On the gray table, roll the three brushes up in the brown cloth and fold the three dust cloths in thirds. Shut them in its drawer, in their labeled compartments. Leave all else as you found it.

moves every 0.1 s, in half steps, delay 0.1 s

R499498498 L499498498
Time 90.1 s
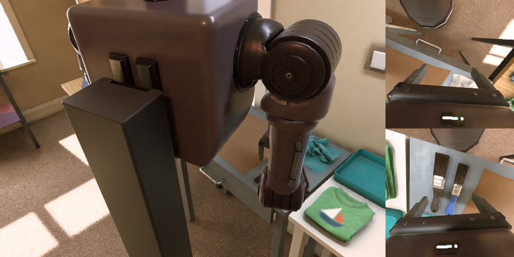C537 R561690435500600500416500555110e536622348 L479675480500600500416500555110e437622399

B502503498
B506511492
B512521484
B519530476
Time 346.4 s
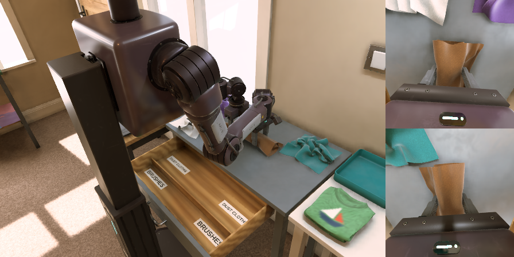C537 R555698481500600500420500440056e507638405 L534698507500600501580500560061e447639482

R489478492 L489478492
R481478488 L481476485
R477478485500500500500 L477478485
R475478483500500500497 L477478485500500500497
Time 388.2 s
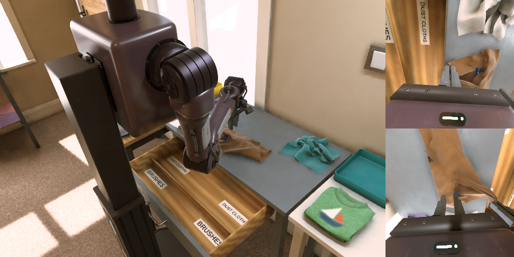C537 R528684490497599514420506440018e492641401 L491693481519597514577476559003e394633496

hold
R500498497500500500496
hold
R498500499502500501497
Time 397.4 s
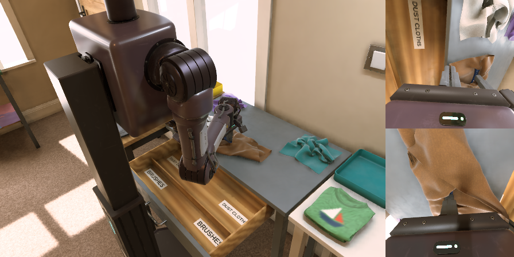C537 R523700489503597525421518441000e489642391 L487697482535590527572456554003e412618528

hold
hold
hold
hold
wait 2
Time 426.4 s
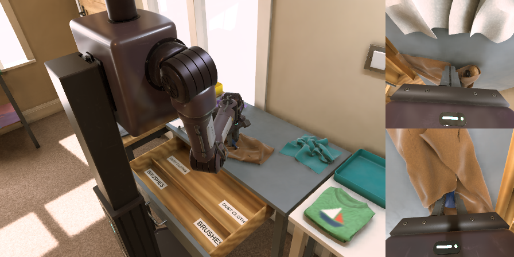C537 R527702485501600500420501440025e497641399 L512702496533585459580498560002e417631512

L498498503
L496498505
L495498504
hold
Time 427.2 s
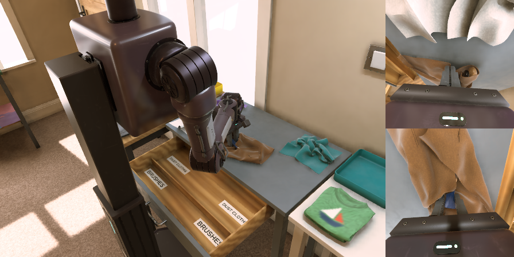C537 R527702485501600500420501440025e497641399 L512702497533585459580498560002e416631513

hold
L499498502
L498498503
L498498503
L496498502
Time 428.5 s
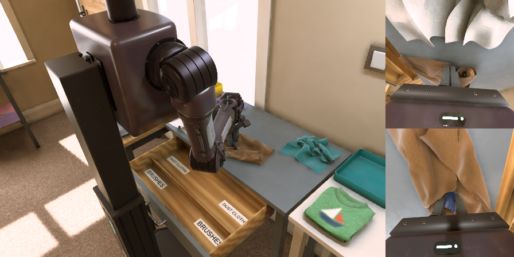C537 R527702485501600500420501440025e497641399 L511701500533585459579499561002e416631514

L495498504
L494500505
R502498494500500500497 L494500505
L494498505
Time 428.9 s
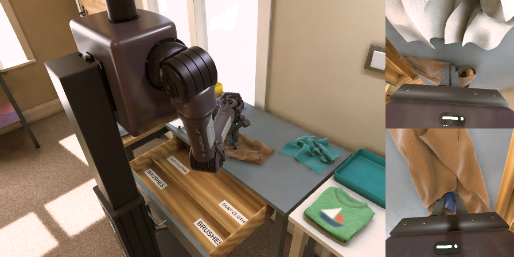C537 R526702485501600501420501440025e497641399 L511701500533585458579499561002e416630514

L494498505
L494500505
L492500507
hold
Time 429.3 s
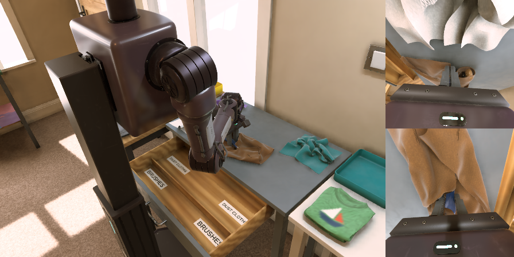C537 R526702485500600501420501439025e496641399 L511701501533584458579499561002e416630514

hold
hold
R505500494500500497497
hold
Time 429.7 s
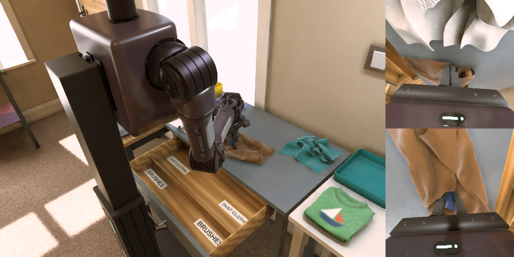C537 R526702485500600501420501439025e496641399 L510701501533584458579499561002e416630514

R503500492498500499497
hold
R503498492498500499497
L494500505
R505500494498500499497
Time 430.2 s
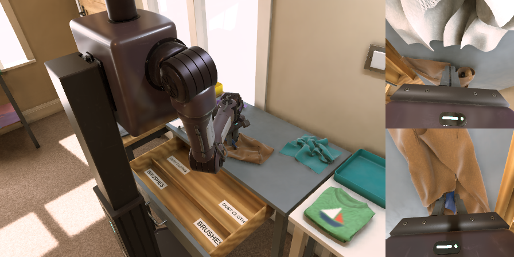C537 R526702485501600501421501439025e496641399 L510701501533585458579499561002e416630514

L492500507
L493500510
L493500510503500502500
L492498507
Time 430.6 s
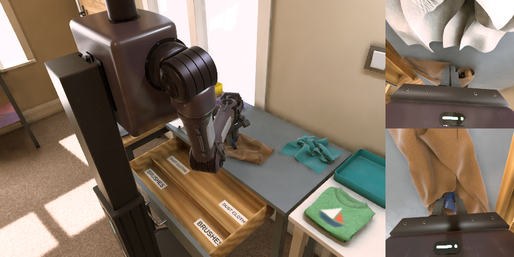C537 R526702486501600501421501439025e496641399 L510701502533585458579499561002e416630515

R503498492498500499497 L494498505
R503498492498500499497 L492500507
R503500492498502499497 L494500508
R503500492498502499497 L494500508
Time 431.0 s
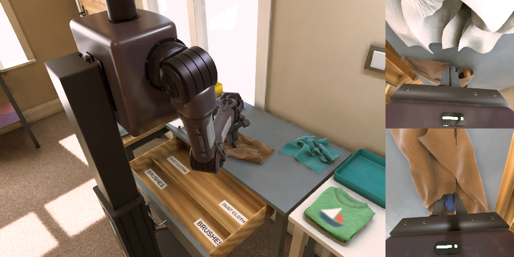C537 R526702486501600501421501439024e497641399 L510701503533585459580498561002e416630515

R503500492500500500497 L494500508
R503500492500500500497 L493500510
R503500492498500499497
R503500492498500499497 L494498508
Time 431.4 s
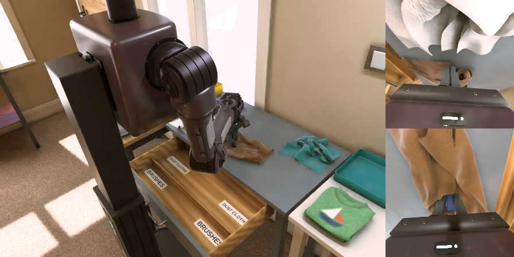C537 R526702486501600502420501440024e496641399 L510701504533585458580499560002e416630515

R504500491498500499497 L493498510
R503498492498500499497 L494498508502502501500
R503498492498500499497
R503500492498500499497
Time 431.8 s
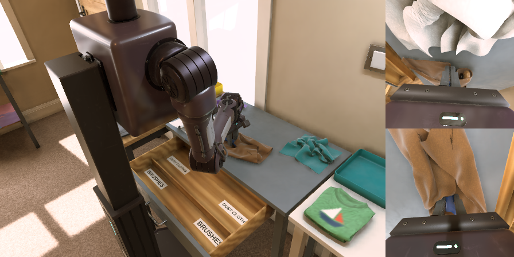C537 R526702485501600502420502440022e496641399 L509701505533585458580499560002e416629516

R503500492497500500497
R503500492497500500497
hold
R504500491498500499497
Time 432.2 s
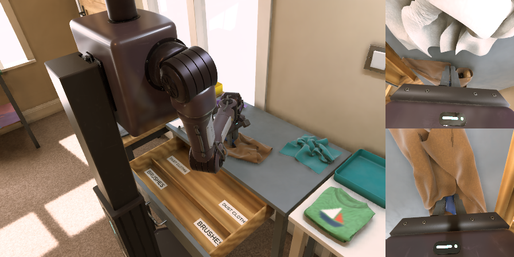C537 R526702486500600501420501440022e496641399 L509701505533585458580499560002e416629516

hold
hold
hold
hold
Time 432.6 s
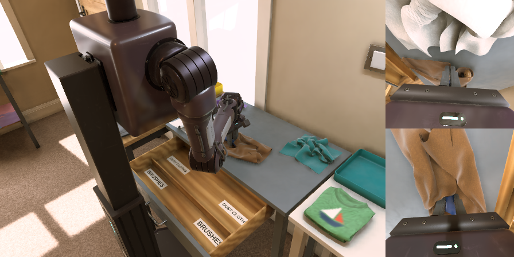C537 R526702486501600501420501439022e496641399 L509701505533585458580498560002e416629516

hold
R504500491
hold
hold
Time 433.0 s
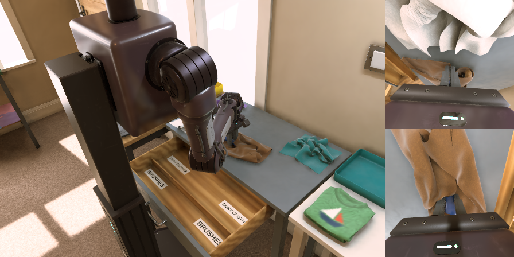C537 R526702486500600501421501439022e496641399 L510701505533584458580498560002e416629516

hold
R504500491498500499495
hold
hold
hold
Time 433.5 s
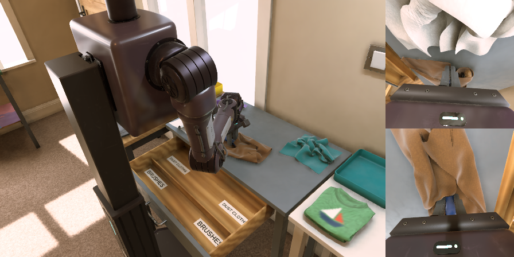C537 R526702486501600501421501439021e496641399 L509701505533585458580498560002e416629516

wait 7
R506498492 L494502508
R506496492500502497500 L494502508503498502500
R506494489 L494502508
L493502510
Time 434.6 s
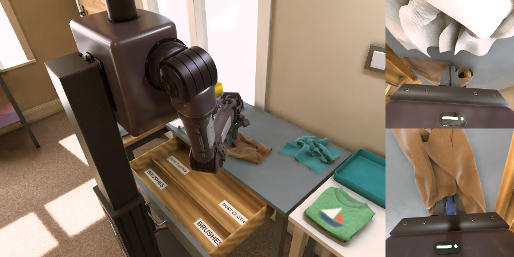C537 R526702486501600502420502440021e496641398 L510701505533585458580498560002e416629516

R506496489 L494502511
R507494490
L494502511
R506494489 L493502512
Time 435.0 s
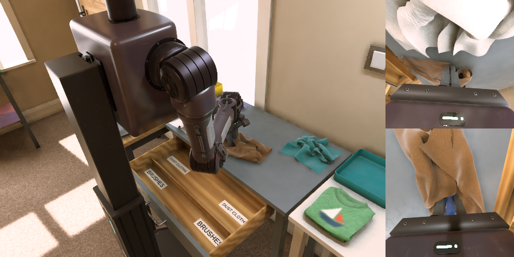C537 R526701485501600502420502440022e496641398 L510701505533584458580498560002e417629516

R506494489500502497500
R506494489 L492502511
R506494489
R506494489 L492504511
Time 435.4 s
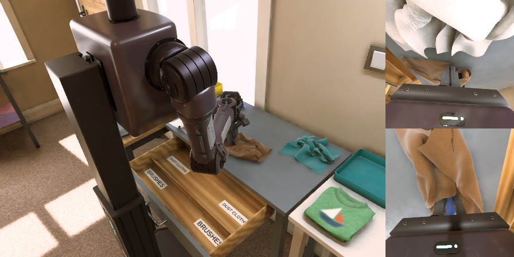C537 R526700485502600502420503440022e497641398 L510701506533584458580498560002e417629516

R506494489497500498500 L492504511505498504500
L492504511
hold
hold
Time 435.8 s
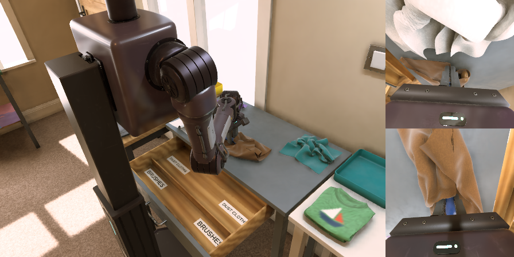C537 R526700485503600502420504440022e497641398 L510702506533585458580498560002e417629516

hold
hold
hold
R506498489498500499505
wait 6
R504496488
R503496487498502499500
R501496486
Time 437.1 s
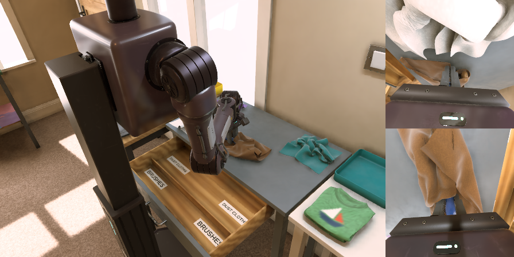C537 R526699485503600502420504440021e497641397 L510702507533585458580498560002e417629516

R501496486498500499500
R501496486
R501496486498500499500
R499496484
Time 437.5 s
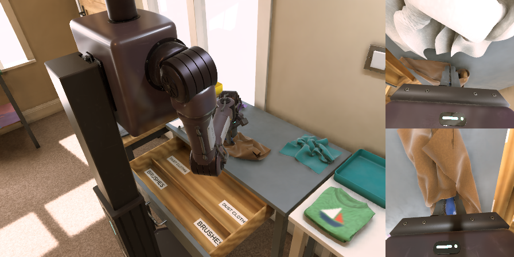C537 R525699485504600503420505440021e497641396 L510702506533585458580498560002e417629516

R498496486
R498496486
R498496486
R497496485498500499500
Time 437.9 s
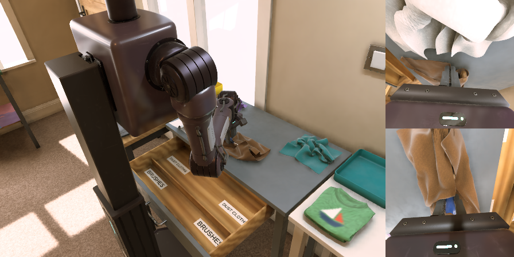C537 R524698484504600503420505440021e496642395 L510702506533585458580498560002e417629516

R497498485
R498498486
R497498488
R495498486
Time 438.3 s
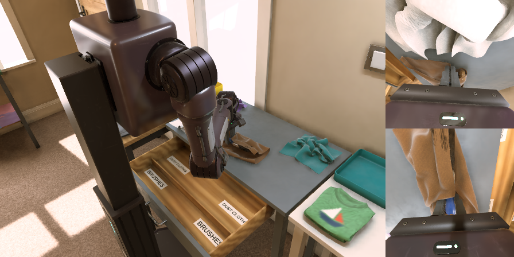C537 R523698484505600504420506441021e496642394 L510702506533585458580499560002e417629516

R495498486
R495498486
R493498487
R493498487
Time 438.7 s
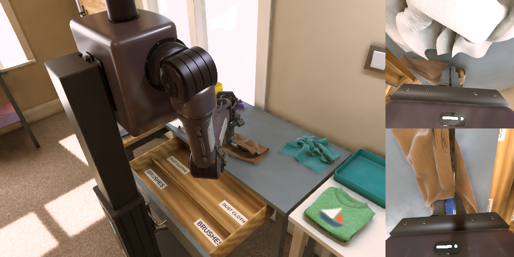C537 R522698484505600504419506441022e496642393 L510702506533585458580499560002e417629516

R494498488
R494498488
R493498487
hold
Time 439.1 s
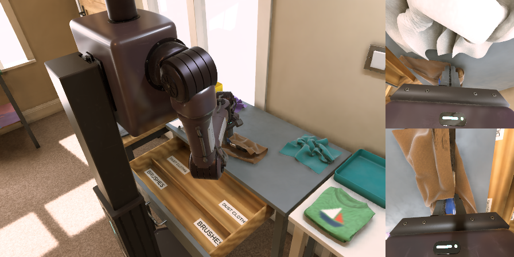C537 R521698483505600504419506442022e496642393 L509702506532585458580499560002e417629516

L499500512
hold
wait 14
R496498489497496500500
R494498491500494497500
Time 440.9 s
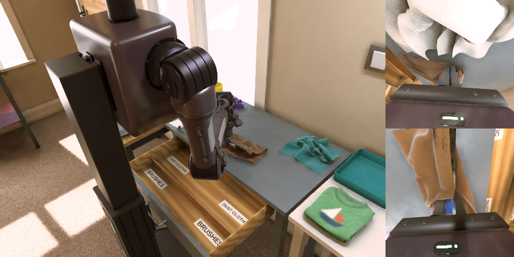C537 R520698483505600504419507442022e496642393 L509702506532585458580499560002e417629516

R495498494501494496500
R494496495501496496500
R492496497501496496500
R494498498502496494500
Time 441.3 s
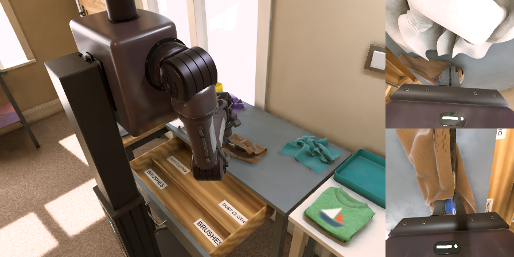C537 R520698484509599506420511441022e499642391 L509702507532585458580499560002e417629516

R494496498504494495500
R491496498504494495500
R491496498504496495500
R493496500504496495500
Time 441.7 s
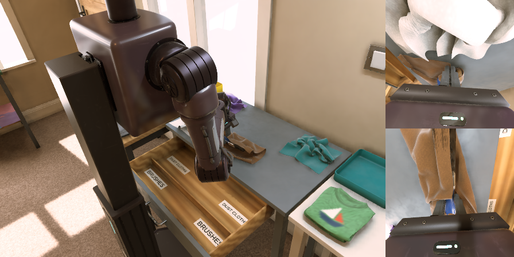C537 R519698485513599509421516440022e501642390 L509702507532585459580499560002e417629517

R493494500505496494500 L501500506503498500500
R492492501506496492500
R493490500507498490500
R496490499507498490500
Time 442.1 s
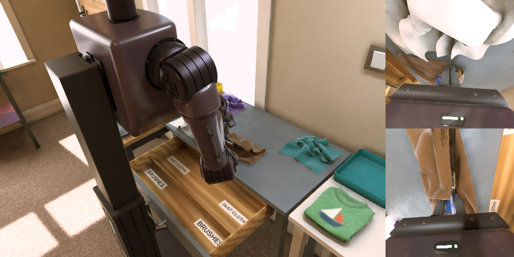C537 R518697486519597513423523440022e504641388 L509702508532585459580499560002e417629517

R494490501507498490500
R494492501508498489500
R497492500508498489500
R497492500510500490500
